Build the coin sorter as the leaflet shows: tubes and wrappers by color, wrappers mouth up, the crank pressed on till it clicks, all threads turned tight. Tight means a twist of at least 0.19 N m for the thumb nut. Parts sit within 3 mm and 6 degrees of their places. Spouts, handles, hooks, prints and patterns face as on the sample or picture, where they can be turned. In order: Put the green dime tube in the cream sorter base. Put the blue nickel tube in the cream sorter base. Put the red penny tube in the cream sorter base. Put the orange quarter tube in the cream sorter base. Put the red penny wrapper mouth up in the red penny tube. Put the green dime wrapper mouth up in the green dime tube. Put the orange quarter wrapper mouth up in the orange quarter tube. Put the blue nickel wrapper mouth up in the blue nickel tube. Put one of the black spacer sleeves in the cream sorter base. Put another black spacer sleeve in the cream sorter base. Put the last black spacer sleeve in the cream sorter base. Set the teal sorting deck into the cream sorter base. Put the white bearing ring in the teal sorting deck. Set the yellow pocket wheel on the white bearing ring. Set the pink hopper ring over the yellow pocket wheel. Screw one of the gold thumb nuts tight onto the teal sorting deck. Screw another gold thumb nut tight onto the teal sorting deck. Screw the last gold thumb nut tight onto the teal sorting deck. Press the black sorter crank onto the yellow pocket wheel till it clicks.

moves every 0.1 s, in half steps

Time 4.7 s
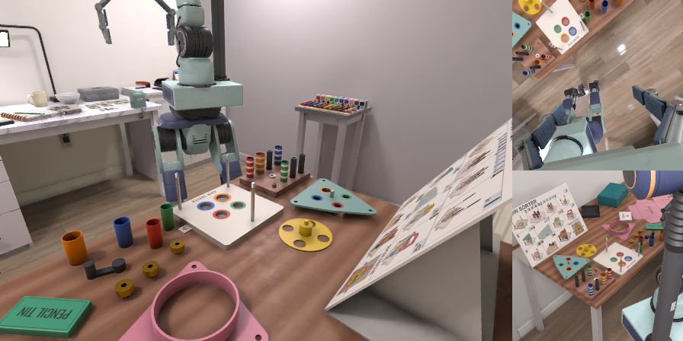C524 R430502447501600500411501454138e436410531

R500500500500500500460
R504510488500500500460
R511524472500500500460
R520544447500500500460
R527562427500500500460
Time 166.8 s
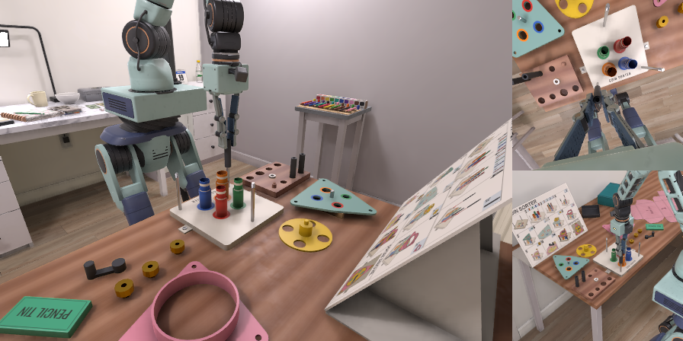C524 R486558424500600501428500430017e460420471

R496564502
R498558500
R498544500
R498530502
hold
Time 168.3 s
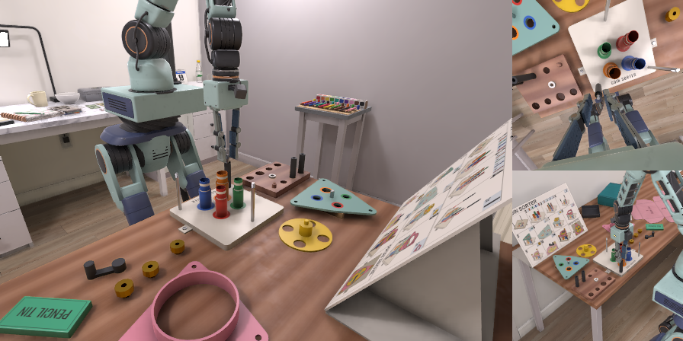C524 R487563424501600500427501432030e465423468

R553430518500520500500
R585460528500534502500
R607488536500544502500
R612506539500546500500
R610512539500546500500
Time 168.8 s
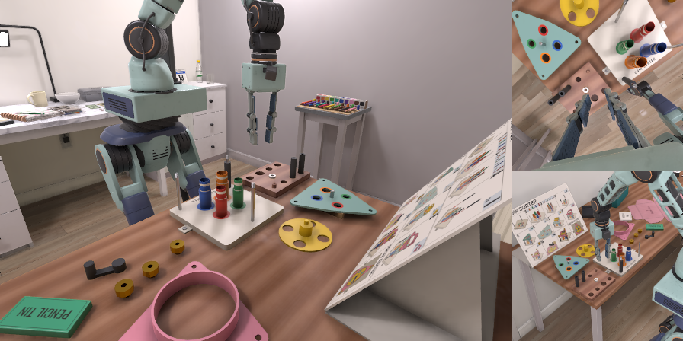C524 R511556433500600500408500461034e470425481

R610514539500546498500
R601524534500540498500
R577536527502532498500
R549540518502522498500
R524534507500510498500e526528507
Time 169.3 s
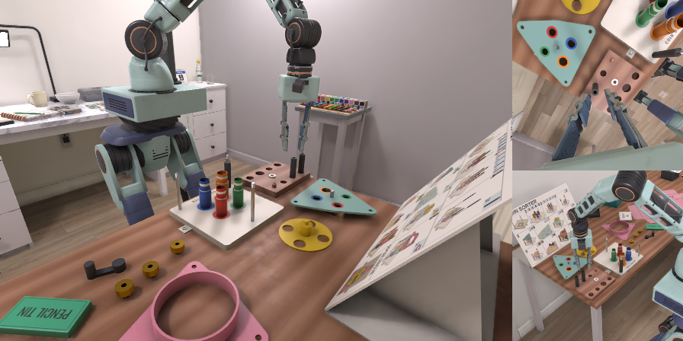C524 R532564441499600501401499489034e485437488

R506522502
R500510500
hold
hold
hold
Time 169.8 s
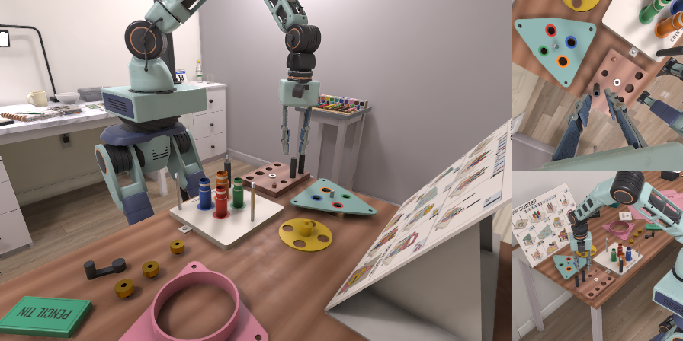C524 R532566441500600501401500490034e487439489

R502520498
R504540496
R502542496
R500530498
R500516500
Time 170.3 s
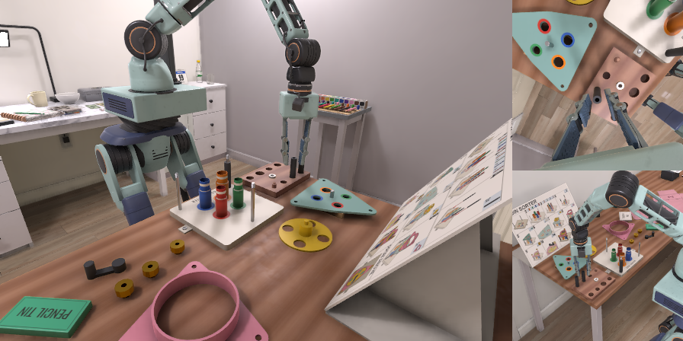C524 R532574440500600501401500489034e490444487

hold
hold
R500500500500500500480
hold
hold
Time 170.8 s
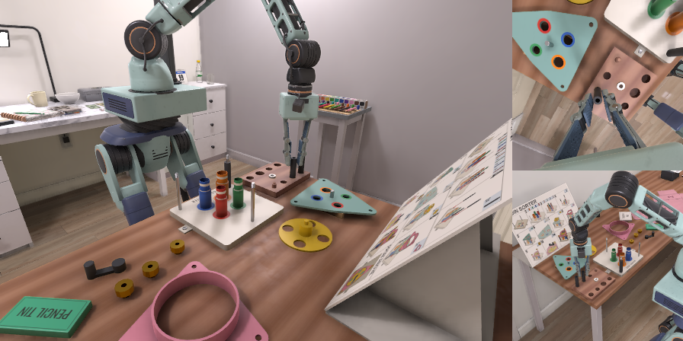C524 R533575440500600501401500489018e491444486

hold
hold
hold
R500478500500500500496
R498452496
R487430477
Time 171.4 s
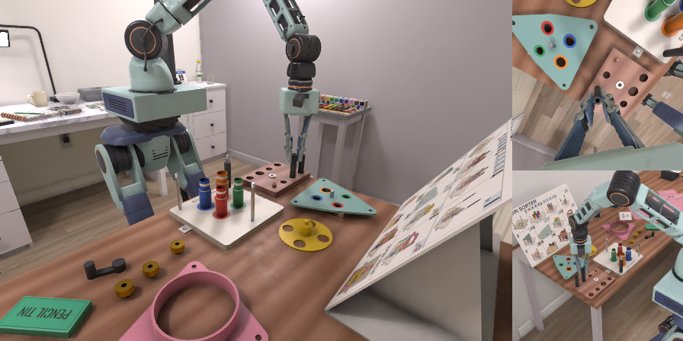C524 R532570440500600500401500489017e489441487

R474420453
R461428426
R452446410e478480461
R448458402e486488455
R446460400e486490451
